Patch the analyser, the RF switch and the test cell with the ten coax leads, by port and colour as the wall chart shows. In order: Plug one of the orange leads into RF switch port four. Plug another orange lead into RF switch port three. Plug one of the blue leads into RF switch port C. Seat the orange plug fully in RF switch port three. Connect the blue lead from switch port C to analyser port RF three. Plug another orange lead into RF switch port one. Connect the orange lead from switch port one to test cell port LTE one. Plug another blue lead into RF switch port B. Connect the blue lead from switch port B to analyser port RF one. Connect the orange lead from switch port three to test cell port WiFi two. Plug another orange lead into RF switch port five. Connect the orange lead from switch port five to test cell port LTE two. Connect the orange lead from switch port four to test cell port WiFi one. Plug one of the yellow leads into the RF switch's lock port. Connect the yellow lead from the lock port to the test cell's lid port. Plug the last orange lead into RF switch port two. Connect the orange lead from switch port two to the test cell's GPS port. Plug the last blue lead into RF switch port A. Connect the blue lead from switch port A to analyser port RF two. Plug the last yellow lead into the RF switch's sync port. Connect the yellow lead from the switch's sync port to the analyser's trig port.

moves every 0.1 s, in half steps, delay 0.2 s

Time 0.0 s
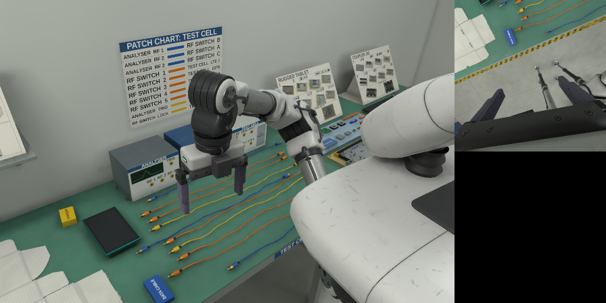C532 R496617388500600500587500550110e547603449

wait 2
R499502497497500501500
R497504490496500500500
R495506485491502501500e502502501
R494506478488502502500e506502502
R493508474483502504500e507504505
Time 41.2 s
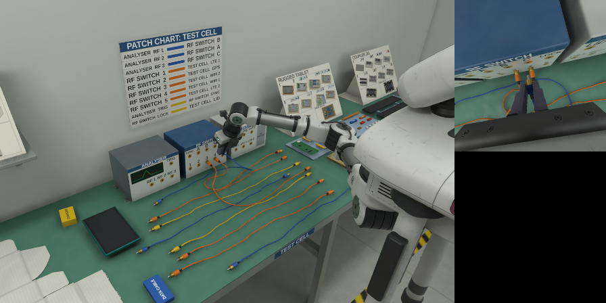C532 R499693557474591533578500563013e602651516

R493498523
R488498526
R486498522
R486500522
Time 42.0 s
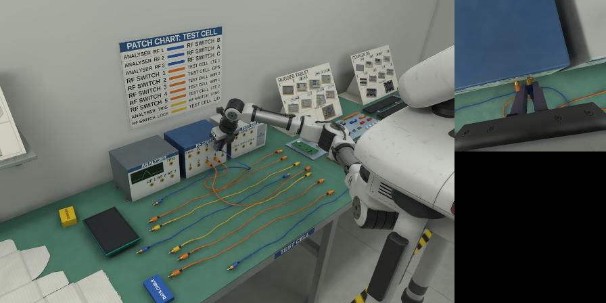C532 R495693564474591532578500563013e596651516

hold
hold
hold
R496502505
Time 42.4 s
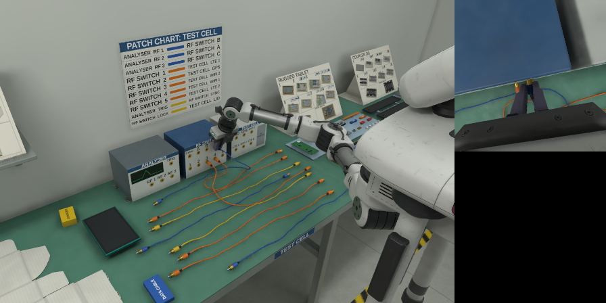C532 R495693565475592531578500563013e594651516

R501502498
R503500497e513494501
hold
hold
hold
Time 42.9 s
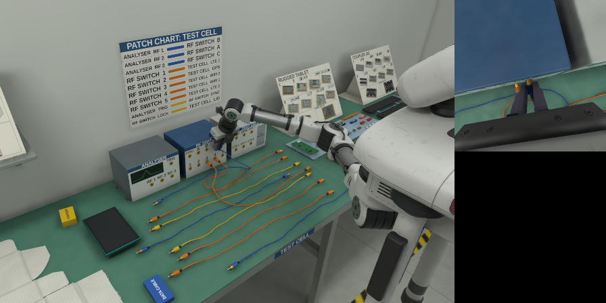C532 R495693565473591533578500563013e596651516

R500500497500500500515
hold
hold
hold
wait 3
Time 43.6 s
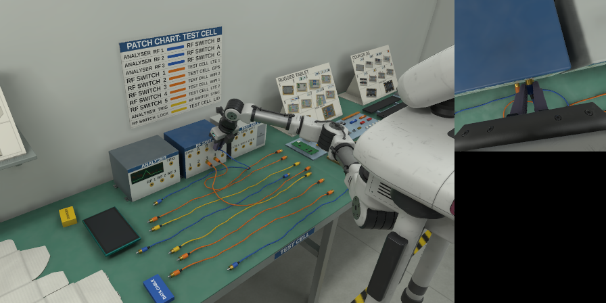C532 R495693565473590533578500563013e596651516

hold
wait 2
R503484497
R504470493
R499466483
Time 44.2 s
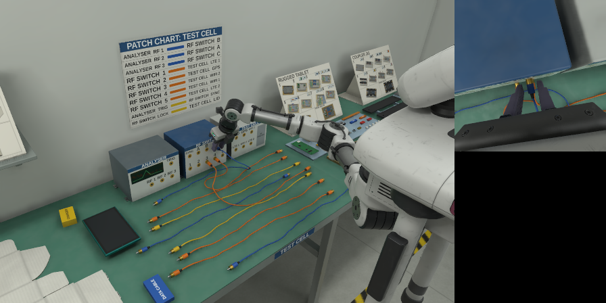C532 R495693564473590533578500563028e596651516

R488476474
R479498469
R474522469
R473554476e479518500
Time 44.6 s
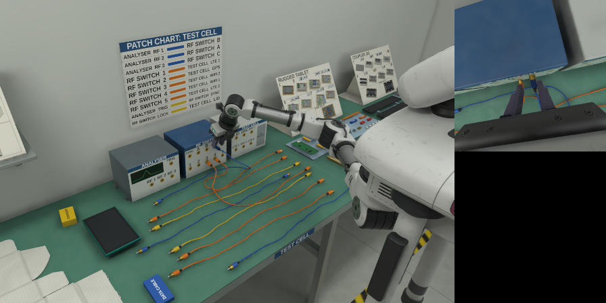C532 R494687561473590533578500563028e596648516

R474574490e482528500
R482576503
R486566507
R491550508
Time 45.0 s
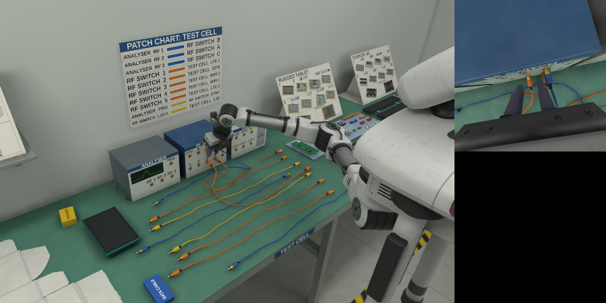C532 R489696556474591533578500563028e592652516

R495532506
R497516503
hold
R500500500
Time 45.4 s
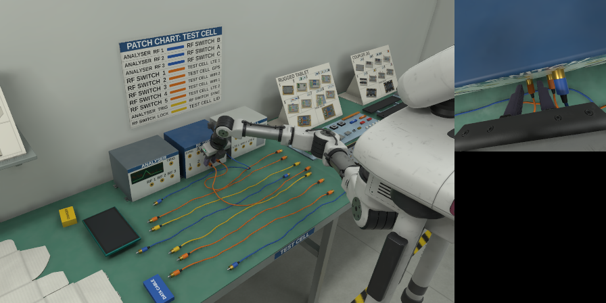C532 R487707558473591533578500563028e590658515

R500500500500500500472
hold
hold
hold
hold
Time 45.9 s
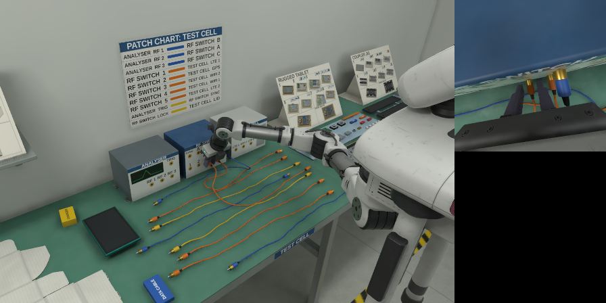C532 R487708558473591533578500563020e590659515

hold
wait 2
R497498503497500497500
R495498506495500496500
R492500509495500496500
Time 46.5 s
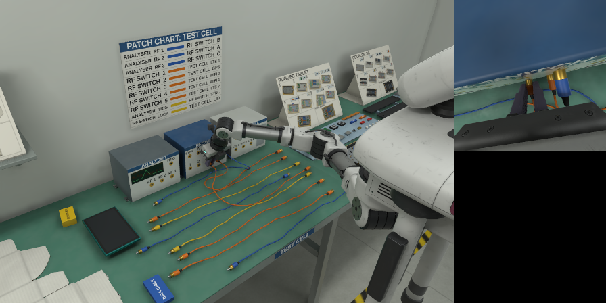C532 R487708558474591533578500563013e590659515

R489500512497500497500
hold
hold
hold
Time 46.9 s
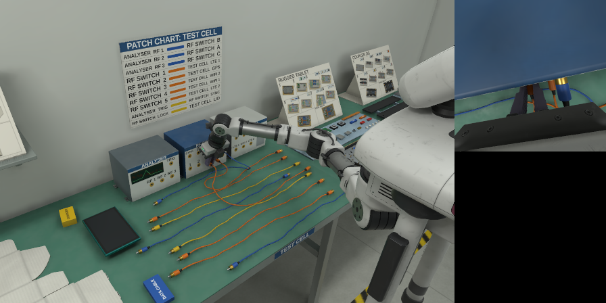C532 R487708558478593528578499563013e586658515

R496502505
R501502498
hold
R500500497
R500500497e503492500
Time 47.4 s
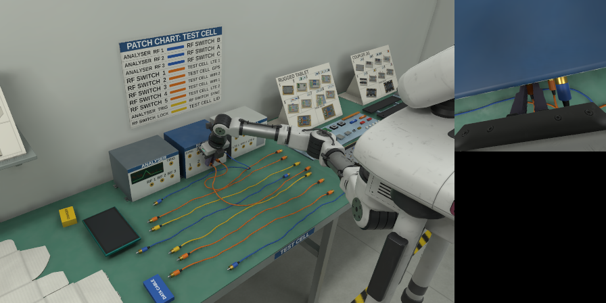C532 R487708558477593529578499563013e587658515

hold
hold
R500500497498500499515
hold
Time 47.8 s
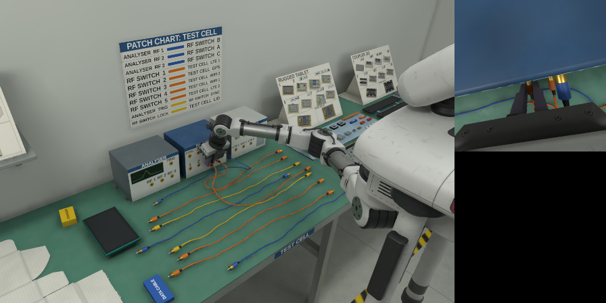C532 R487708558476592530578500562013e588657515

hold
hold
R501500498
hold
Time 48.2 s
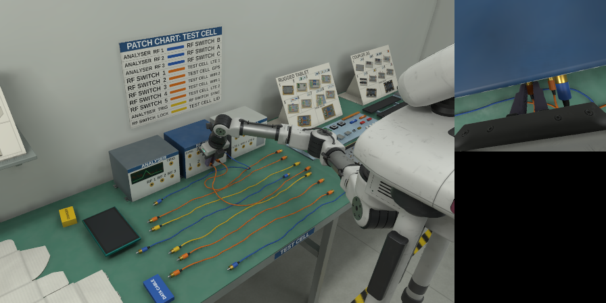C532 R487708558477593529578500562020e587657515

hold
hold
R503480497
R504458493500496500500
R497440482502486501500
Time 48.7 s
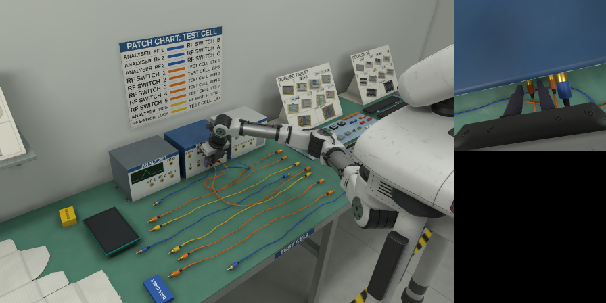C532 R487708558477593529578500562028e587657515

R490438472502474501500
R478448465500466500500
R472462462500462500500
R465472458502462501500
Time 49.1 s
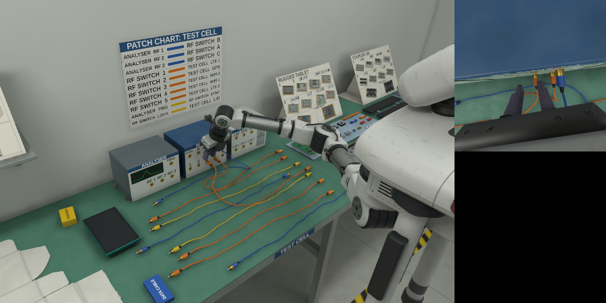C532 R486696553473592527569500572028e589653515

R463480457500462503500
R460488454499462502500
R460494454500460500506
R457498455502460501500
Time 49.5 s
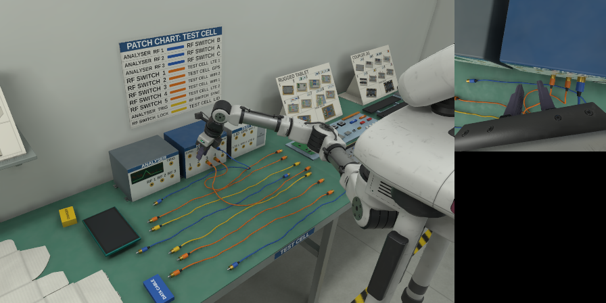C532 R478690544465592518546500589028e587652515

R457502455500462503500e474496496
R459506456499462502500
R457506457500462500500
R459510459502462501500
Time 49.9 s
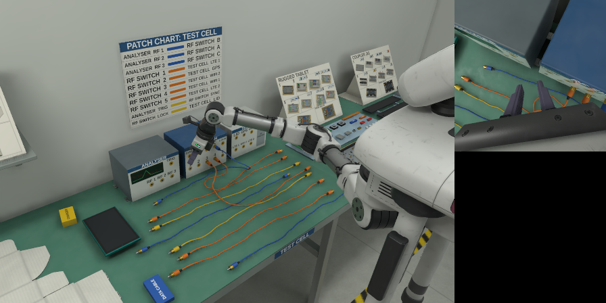C532 R470690535461592508520500598032e581653514

R457514457500462503500
R459516459499462502500
R460518457499462502500
R462520459500462503500e459508486
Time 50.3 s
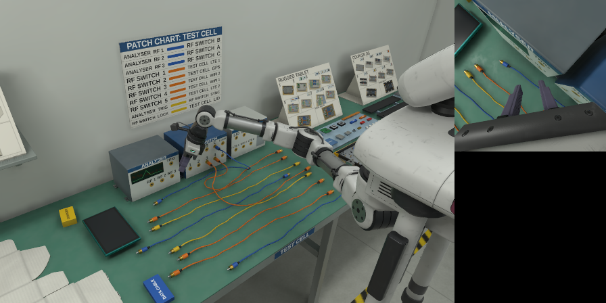C532 R461692526460591496491500600034e574655512

R460522460500462503500
R462524461500462500500
R465528461500462500500
R466534463499466502500
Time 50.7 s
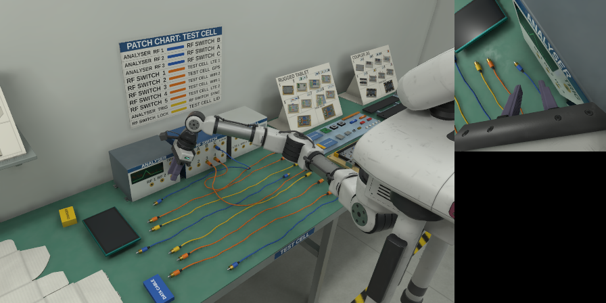C532 R452697517461591485464500593034e565657508

R468534467499472502500
R474532475502482501500
R482526481502492501500
R492514491
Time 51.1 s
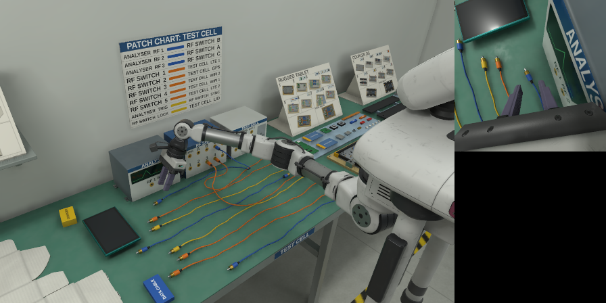C532 R445703509465591476443500582034e554661502

R497504497500500500500
hold
hold
hold
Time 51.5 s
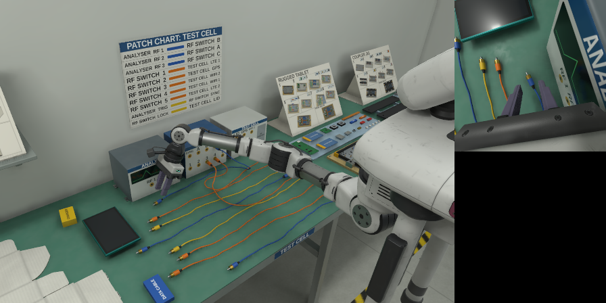C532 R444706508466591475441500581034e552662501

R495516496500496500500
R491532495500492500500
R488544492500490500500
R489542491500492500500
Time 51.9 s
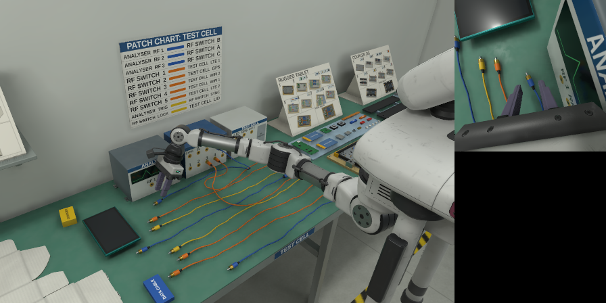C532 R443708507466591475440500580034e551663500

R492536493
R494526495
R498514499
R500504500
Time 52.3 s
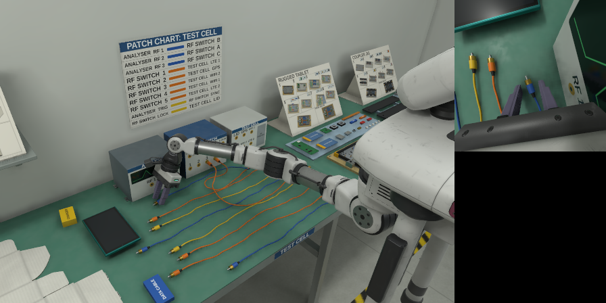C532 R441716506467591473436500577034e548667497

R500504500500500500466
hold
hold
hold
hold
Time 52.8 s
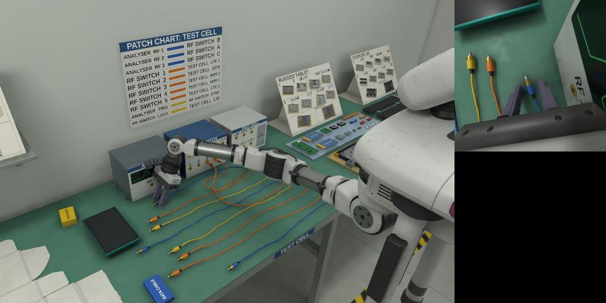C532 R441717506467591473436500577034e548667497

hold
hold
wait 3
R502486504500504500500
R505470507500508500500
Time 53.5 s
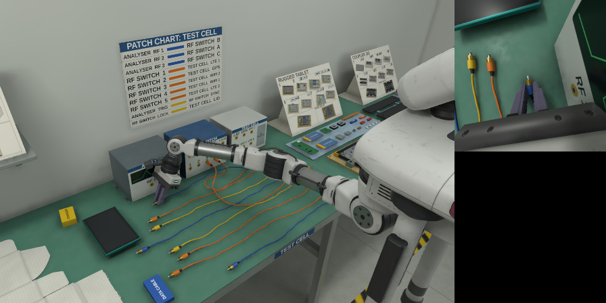C532 R441717505467591473436500577013e548668497

R508464509500518500500
R509472508500528500500e533484523
R511480509500536500500
R513482509500538500500
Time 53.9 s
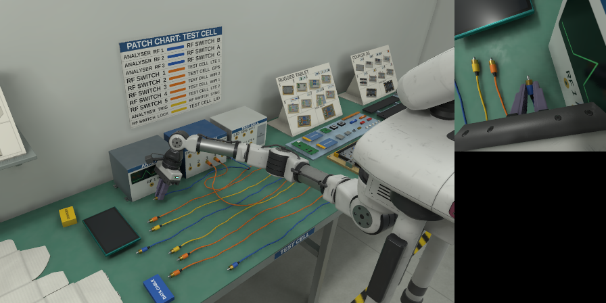C532 R442712507465591476444500583013e550666499

R515482510500538500500
R514484512499538502500
R514488512500538500500
R516490512500538500500
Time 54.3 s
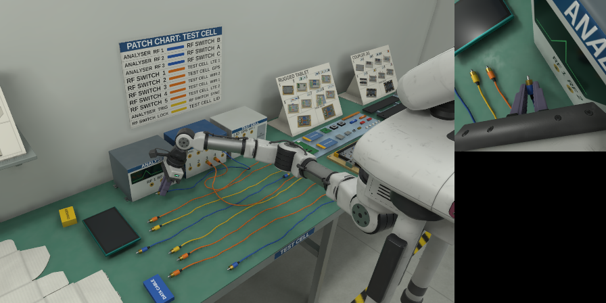C532 R445708509460591487469500595013e558664504

R516490512500538500500
R517490514500540500500e522484511
R517490514500540500500e518480510
R518492516500538500500
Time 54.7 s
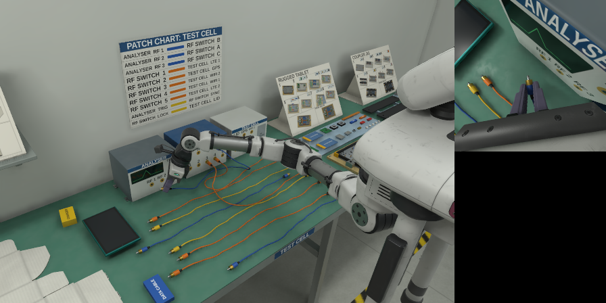C532 R448706512457591499497500600013e563663507

R517494514498538499500
R517496514498538499500
R518496516500538500500
R518498519500538500500
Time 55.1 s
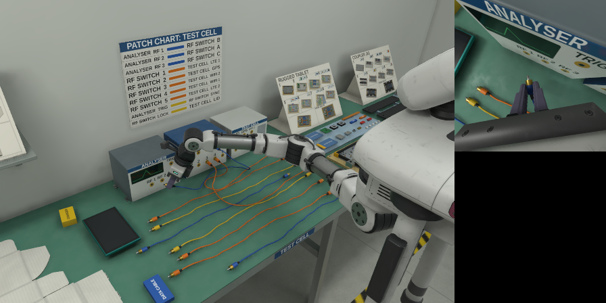C532 R452704515459591511525500597013e566660509

R517500517500540500500e502488501
R515502516500540500500e500490500
R514504517500538500500e496492499
R512508516500536500500
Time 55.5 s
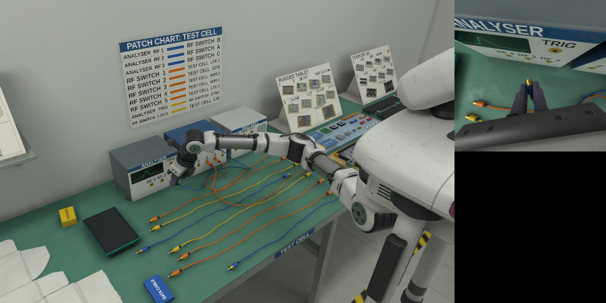C532 R456704518464591522552500586013e568658509

R510510516501534498500
R505512515501530498500
R501514514500522500500
R498516511500514500500
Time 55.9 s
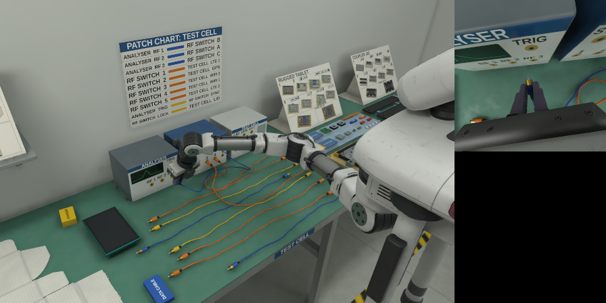C532 R458706522471591531572500570013e566658509

hold
R500504500500502500500
hold
hold
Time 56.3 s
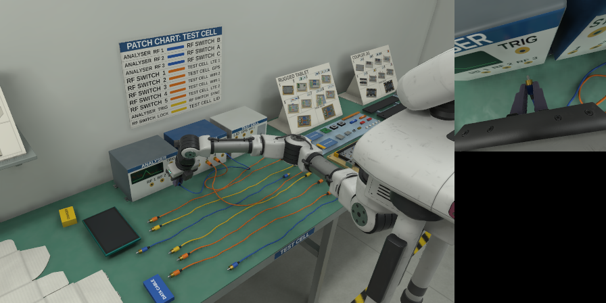C532 R458708524474591533578500563013e564659508

hold
R497500513
R493498526
R489498528
R487498521
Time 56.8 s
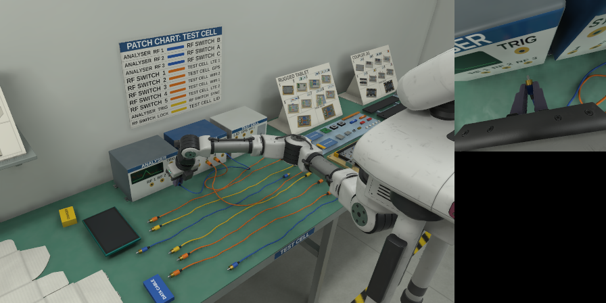C532 R458708525474591533578500563013e564659508

R486500519e487490494
R486500519e483492493
R486500519
R486500519
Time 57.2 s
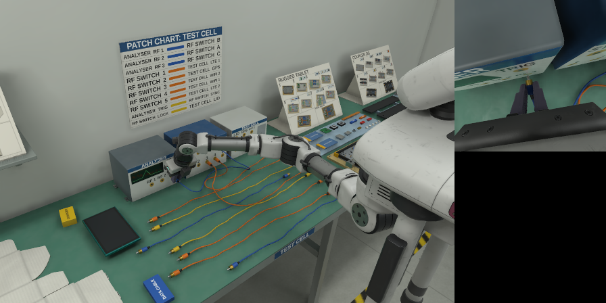C532 R455708530474591533578500563013e561658506

R488502516
hold
hold
hold
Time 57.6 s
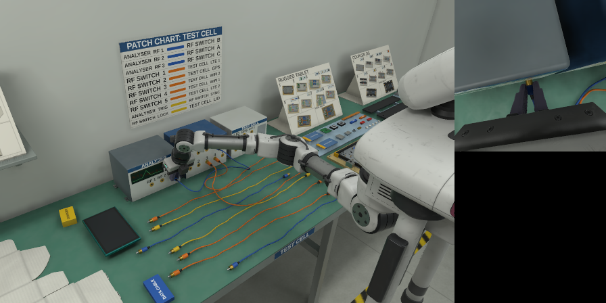C532 R454708531475591532578500563013e559658505

R497502503
R501502498
hold
R501500498
hold
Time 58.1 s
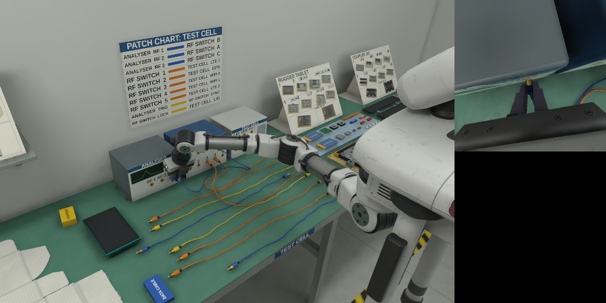C532 R454708531474591533578500563013e560658506

hold
R501500498500500500515
hold
hold
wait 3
